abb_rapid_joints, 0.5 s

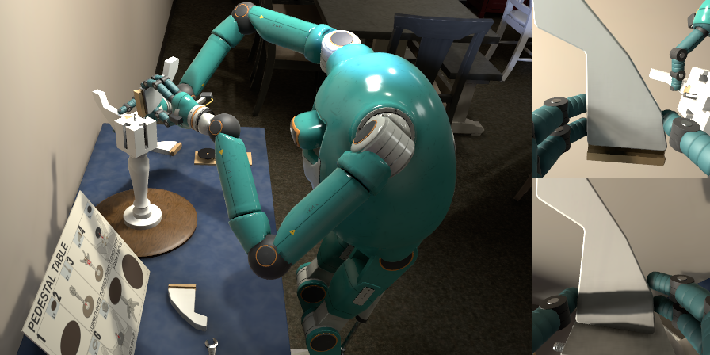R joints 98 64 -118 91 -89 -44 -8, 643 -140 310, 67 74 -1, 18 -17 -97, 58, tips 0 -43 145, 12 30 147, -12 34 147. L joints 53 31 -28 124 18 -47 41, 541 -29 449, 74 -67 0, -11 -12 -99, 56, tips 0 41 145, 12 -33 146, -12 -33 147. Torso joints 461. Base. Camera 382 1198 1059, -9 -82 -56, -100 6 7
T_ROB_R: MoveAbsJ [97.5,63.5,-117.6,90.6,-89.1,-43.6,-8.0], vmax, fine, tool0;
T_ROB_R: g_MoveTo 57.7;
T_ROB_R: Set_thumb [0.0,-43.2,145.2];
T_ROB_R: Set_index [11.5,29.7,146.7];
T_ROB_R: Set_middle [-11.5,33.6,146.9];
T_ROB_L: MoveAbsJ [52.9,30.8,-28.3,123.5,18.5,-47.4,41.0], vmax, fine, tool0;
T_ROB_L: g_MoveTo 56.2;
T_ROB_L: Set_thumb [0.0,40.6,145.1];
T_ROB_L: Set_index [11.5,-32.6,146.2];
T_ROB_L: Set_middle [-11.5,-32.8,146.5];
Set_torso [460.9];
Set_base [0.0,0.0,0.0];

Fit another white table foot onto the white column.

T_ROB_R: MoveAbsJ [97.5,63.5,-117.6,90.6,-89.0,-43.5,-8.3], vmax, fine, tool0;
T_ROB_R: g_MoveTo 86.6;
T_ROB_R: Set_thumb [0.0,-53.8,145.3];
T_ROB_R: Set_index [11.5,49.2,146.7];
T_ROB_R: Set_middle [-11.5,49.1,146.8];
T_ROB_L: MoveAbsJ [52.9,30.8,-28.3,123.6,18.5,-47.4,41.0], vmax, fine, tool0;
T_ROB_L: g_MoveTo 41.3;
T_ROB_L: Set_thumb [0.0,14.2,139.3];
T_ROB_L: Set_index [11.5,-12.9,141.2];
T_ROB_L: Set_middle [-11.5,-11.2,141.5];
Set_base [0.1,-0.1,0.0];
